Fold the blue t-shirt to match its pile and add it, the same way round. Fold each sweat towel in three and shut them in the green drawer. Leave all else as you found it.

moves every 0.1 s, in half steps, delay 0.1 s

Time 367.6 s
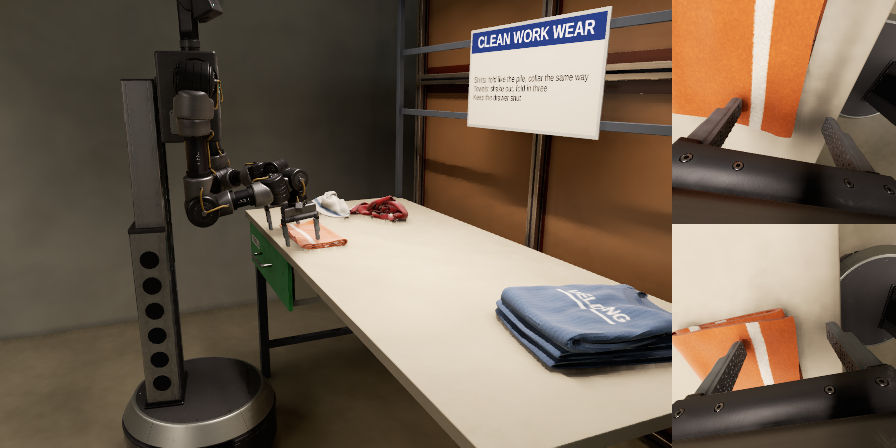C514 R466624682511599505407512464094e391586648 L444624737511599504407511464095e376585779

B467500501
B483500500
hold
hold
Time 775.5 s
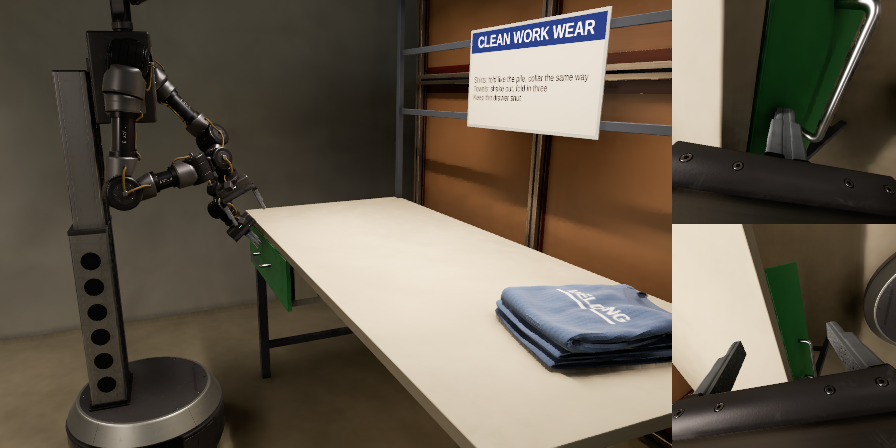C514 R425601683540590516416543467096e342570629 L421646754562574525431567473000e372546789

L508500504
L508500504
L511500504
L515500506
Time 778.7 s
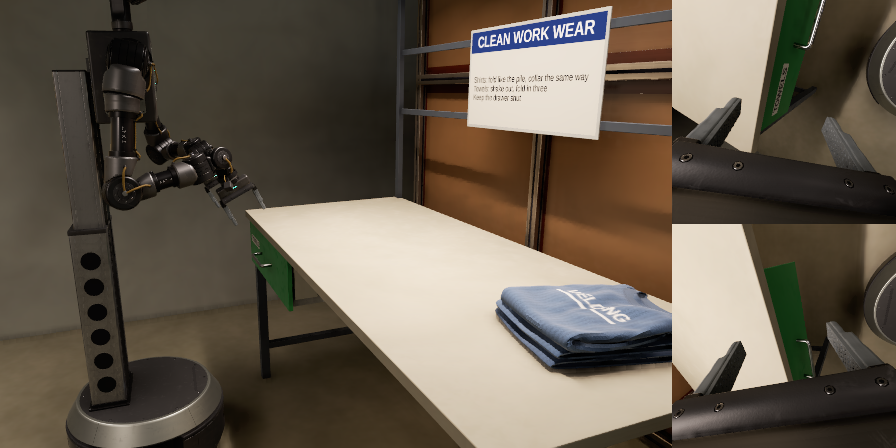C514 R425601683540590516416543467096e342570629 L391605773543589516417546467096e308561813

hold
hold
hold
hold
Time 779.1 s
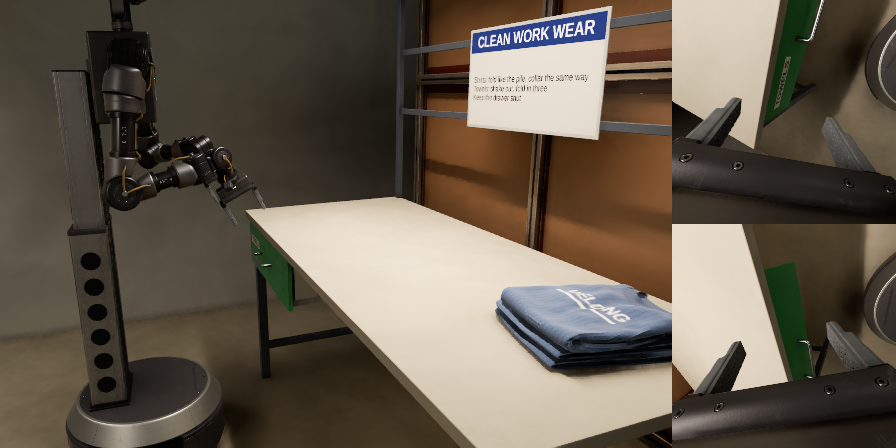C514 R425601683540590516416543467096e342570629 L389601776542590516417544467096e302562810

hold
hold
hold
hold
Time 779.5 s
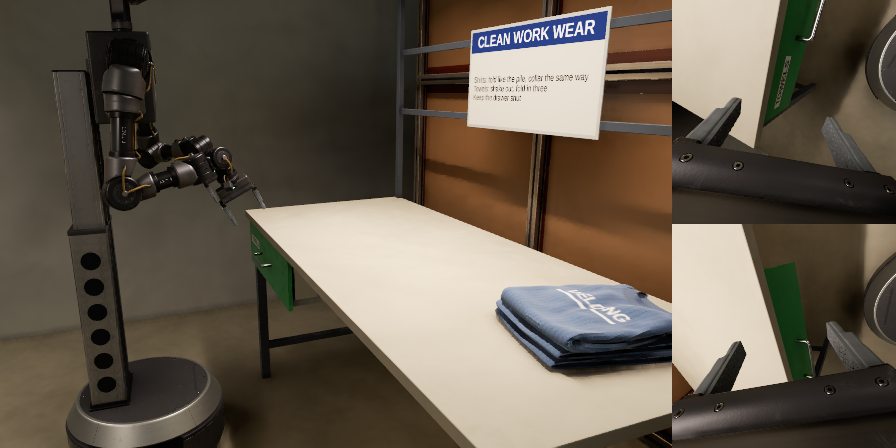C514 R425601683540590516416544467096e342570629 L389601776542589516417545467096e302562810

hold
hold
hold
hold
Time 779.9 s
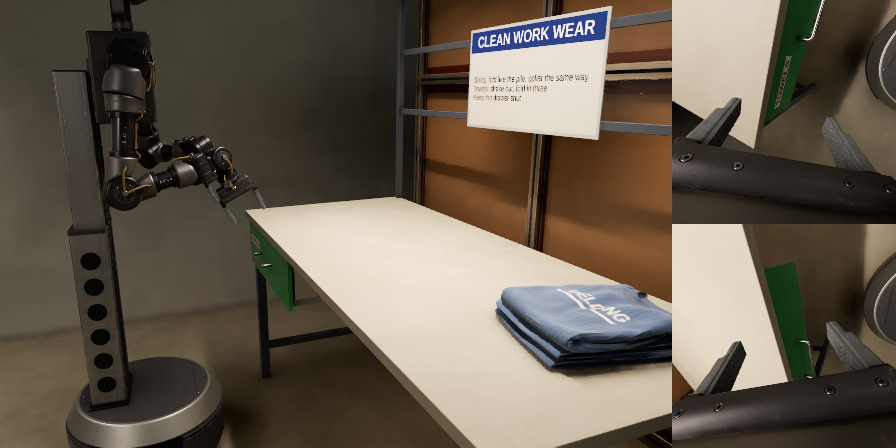C514 R425601683540590516416543467096e342570629 L389601776542589516417545467096e302562810

hold
hold
hold
hold
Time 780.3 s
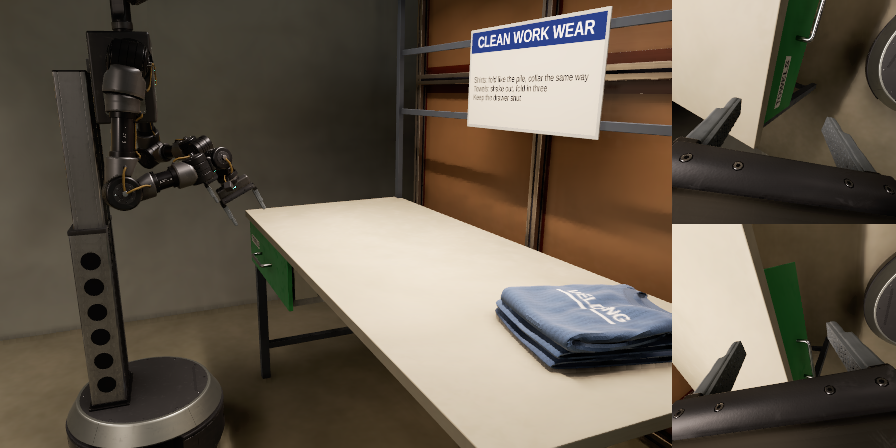C514 R425601683540590516416543467096e342570629 L389601776542590516417545467096e302562810

hold
hold
hold
hold
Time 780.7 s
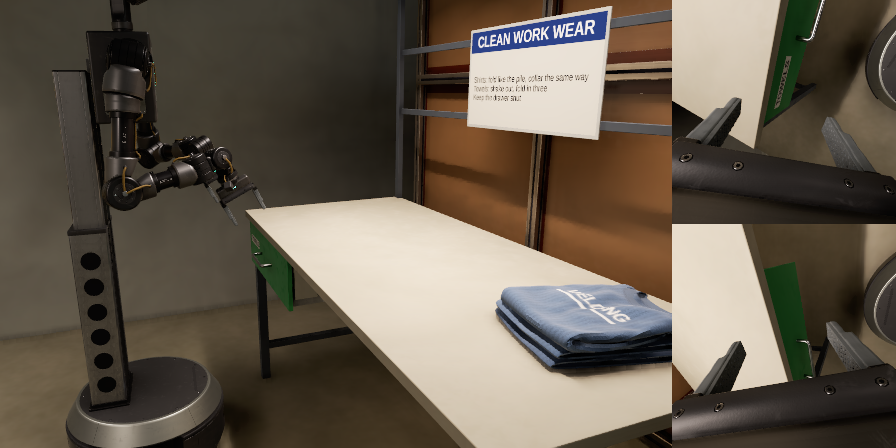C514 R425601683540590516416543467096e342570629 L389601776542589516417545467096e302562810

done
